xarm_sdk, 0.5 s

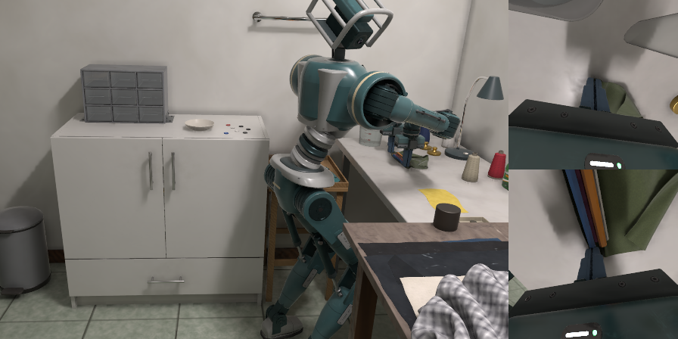R 451 72 779, 0 0 -100, 95 -30 0, 2. L 512 256 778, 1 -1 -100, 95 -31 1, 2. Base. Camera -842 -1400 1416, 36 87 -35, 93 -37 4
right.set_servo_cartesian([450.9, 72.0, 779.1, 179.8, 0.0, 72.3])
right.set_gripper_position(13)
left.set_servo_cartesian([512.1, 255.6, 777.8, 179.6, 0.2, 72.2])
left.set_gripper_position(15)
base.move(0.0, 0.0, 0.0)

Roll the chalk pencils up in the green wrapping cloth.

right.set_servo_cartesian([439.5, 74.1, 784.9, 179.8, 0.0, 72.3])
right.set_gripper_position(0)
left.set_servo_cartesian([498.3, 260.5, 784.3, 179.6, 0.3, 72.2])
left.set_gripper_position(0)
base.move(-0.1, 0.0, 0.0)
